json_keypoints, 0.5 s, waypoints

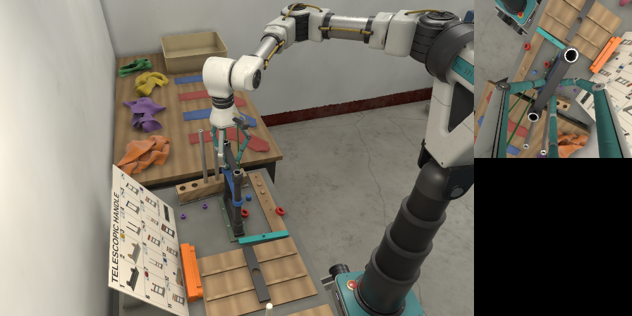R 571 -180 277, -5 1 -100, 99 16 -4, 37, tips 0 -26 199, 21 13 199, -21 13 199. Base. Camera 610 594 951, -6 -76 -65, -100 10 -2
{"arm": {"points": [576.1, -181.4, 397.3, 542.6, -184.9, 278.6, 598.8, -175.5, 276.2], "thumb": [0.0, -25.8, 199.4], "index": [20.9, 12.8, 199.1], "middle": [-20.7, 12.8, 199.0]}, "base": [0.0, 0.0, 0.000]}

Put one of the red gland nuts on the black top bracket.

{"arm": {"points": [568.3, -181.0, 428.6, 531.9, -186.8, 309.8, 596.5, -175.5, 307.6], "thumb": [0.0, -29.3, 199.4], "index": [25.3, 14.9, 199.1], "middle": [-26.0, 14.9, 199.2]}, "base": [-0.1, 0.1, 0.000]}
